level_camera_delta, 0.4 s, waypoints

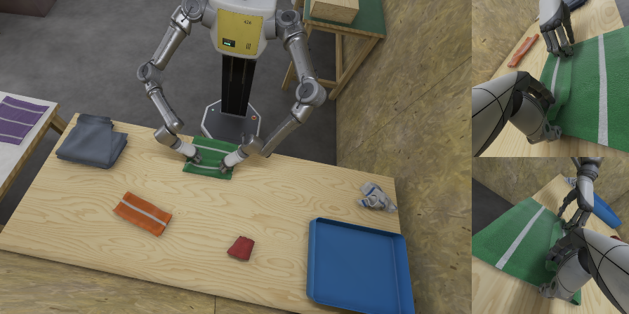R -159 1126 517, 0 100 0, 96 0 -28, 46, tips 14 20 134, 24 81 135, 6 82 135, -11 82 131. L 47 1127 469, -1 100 0, 90 1 44, 46, tips 14 -20 134, 25 -82 136, 6 -82 136, -12 -82 131. Base. Camera 1150, 7 90 42, 100 -8 0

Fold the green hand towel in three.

R500479499499501500514t499493500i500507500m500507499r500507500 L501478500499499500514t499507500i500492500m500493500r500493500 B500500500
